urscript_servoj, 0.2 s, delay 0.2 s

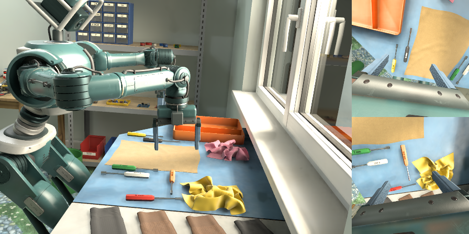R joints 98 52 -93 97 93 -90 -52, 492 -261 875, 6 1 -100, 99 12 6, 110. L joints 93 34 -82 110 95 -98 77, 405 99 888, 0 0 -100, 0 -100 0, 110. Torso joints 262. Base. Camera 541 -1229 1242, -6 96 -28, 100 7 6
servoj([1.7188, 0.9067, -1.6284, 1.6966, 1.6301, -1.5714, -0.8989]) # right
rq_move(0) # right
servoj([1.6215, 0.5861, -1.4376, 1.9217, 1.6668, -1.7072, 1.3449]) # left
rq_move(0) # left
set_torso([0.262])
set_base([0.000, 0.000, 0.0000])

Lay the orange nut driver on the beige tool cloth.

servoj([1.7217, 0.9075, -1.6261, 1.6821, 1.6680, -1.6127, -0.8605]) # right
